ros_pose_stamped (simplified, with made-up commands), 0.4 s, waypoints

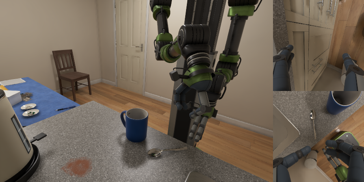R 599 201 1035, 12 -8 -99, -58 -81 -1, 34, tips 0 -26 130, 12 25 131, -12 25 130. L 452 221 864, 53 0 -85, -85 0 -53, 126, tips 0 75 145, 12 -74 147, -12 -74 147. Camera 1006 314 1262, -74 -56 -37, -62 79 3
right_pose: {position: {x: 0.5990, y: 0.2005, z: 1.0348}, orientation: {x: 0.950, y: -0.305, z: 0.070, w: 0.020}}
right_gripper: {position: 0.0342}
right_thumb: {thumb_x: 0.0000, thumb_y: -0.0265, thumb_z: 0.1298}
right_index: {index_x: 0.0115, index_y: 0.0248, index_z: 0.1309}
right_middle: {middle_x: -0.0115, middle_y: 0.0249, middle_z: 0.1304}
left_pose: {position: {x: 0.4523, y: 0.2215, z: 0.8636}, orientation: {x: -0.680, y: 0.679, z: -0.197, w: 0.196}}
left_gripper: {position: 0.1261}
left_thumb: {thumb_x: 0.0000, thumb_y: 0.0752, thumb_z: 0.1454}
left_index: {index_x: 0.0115, index_y: -0.0741, index_z: 0.1465}
left_middle: {middle_x: -0.0115, middle_y: -0.0741, middle_z: 0.1465}

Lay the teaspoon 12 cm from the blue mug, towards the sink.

right_pose: {position: {x: 0.5951, y: 0.2001, z: 1.0402}, orientation: {x: 0.949, y: -0.306, z: 0.069, w: 0.022}}
right_gripper: {position: 0.0346}
right_thumb: {thumb_x: 0.0000, thumb_y: -0.0265, thumb_z: 0.1299}
right_index: {index_x: 0.0115, index_y: 0.0246, index_z: 0.1307}
right_middle: {middle_x: -0.0115, middle_y: 0.0250, middle_z: 0.1303}
left_pose: {position: {x: 0.4523, y: 0.2214, z: 0.8636}, orientation: {x: -0.680, y: 0.679, z: -0.196, w: 0.197}}
